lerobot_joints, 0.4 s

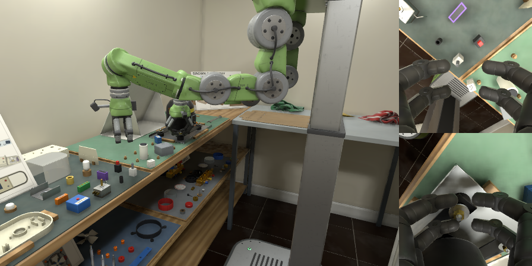R joints -29 -2 51 57 124 134 113, 494 1 864, 7 -8 -99, 71 70 -1, 15, tips 18 -16 131, 18 15 131, -18 15 130, -18 -16 131. L joints 26 -5 80 35 127 141 -125, 497 390 947, 1 -2 -100, 71 -71 2, 35, tips 18 26 131, 18 -25 131, -18 -26 131, -18 25 130. Torso joints 723. Base. Camera -92 1079 1248, 39 -87 -29, -91 -41 2
{"right_j1.pos": -29.0, "right_j2.pos": -1.6, "right_j3.pos": 51.4, "right_j4.pos": 57.2, "right_j5.pos": 124.5, "right_j6.pos": 133.6, "right_j7.pos": 113.4, "right_grip.pos": 12, "right_thumb_x.pos": 18.1, "right_thumb_y.pos": -15.9, "right_thumb_z.pos": 130.7, "right_index_x.pos": 18.4, "right_index_y.pos": 15.4, "right_index_z.pos": 130.8, "right_middle_x.pos": -18.4, "right_middle_y.pos": 14.7, "right_middle_z.pos": 130.3, "right_ring_x.pos": -18.4, "right_ring_y.pos": -16.1, "right_ring_z.pos": 131.1, "left_j1.pos": 25.7, "left_j2.pos": -5.3, "left_j3.pos": 80.1, "left_j4.pos": 34.8, "left_j5.pos": 127.0, "left_j6.pos": 140.9, "left_j7.pos": -124.9, "left_grip.pos": 28, "left_thumb_x.pos": 18.4, "left_thumb_y.pos": 25.9, "left_thumb_z.pos": 130.9, "left_index_x.pos": 18.4, "left_index_y.pos": -25.1, "left_index_z.pos": 130.6, "left_middle_x.pos": -18.4, "left_middle_y.pos": -25.7, "left_middle_z.pos": 130.6, "left_ring_x.pos": -18.4, "left_ring_y.pos": 25.4, "left_ring_z.pos": 130.4, "t1.pos": 723.0, "forward.pos": 0.0, "left.pos": 0.0, "turn_left.pos": 0.0}

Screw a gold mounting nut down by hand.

{"right_j1.pos": -29.1, "right_j2.pos": -6.3, "right_j3.pos": 53.7, "right_j4.pos": 60.7, "right_j5.pos": 123.6, "right_j6.pos": 135.3, "right_j7.pos": 112.3, "right_grip.pos": 12, "right_thumb_x.pos": 18.0, "right_thumb_y.pos": -15.2, "right_thumb_z.pos": 131.2, "right_index_x.pos": 18.4, "right_index_y.pos": 16.0, "right_index_z.pos": 131.1, "right_middle_x.pos": -18.4, "right_middle_y.pos": 14.7, "right_middle_z.pos": 130.3, "right_ring_x.pos": -18.4, "right_ring_y.pos": -14.7, "right_ring_z.pos": 130.8, "left_j1.pos": 25.6, "left_j2.pos": -5.2, "left_j3.pos": 80.0, "left_j4.pos": 34.7, "left_j5.pos": 127.0, "left_j6.pos": 140.9, "left_j7.pos": -124.8, "left_grip.pos": 28, "left_thumb_x.pos": 18.4, "left_thumb_y.pos": 25.8, "left_thumb_z.pos": 130.9, "left_index_x.pos": 18.4, "left_index_y.pos": -25.3, "left_index_z.pos": 130.7, "left_middle_x.pos": -18.4, "left_middle_y.pos": -25.8, "left_middle_z.pos": 130.5, "left_ring_x.pos": -18.4, "left_ring_y.pos": 25.0, "left_ring_z.pos": 130.9, "t1.pos": 723.0, "forward.pos": 0.0, "left.pos": 0.1, "turn_left.pos": 0.1}
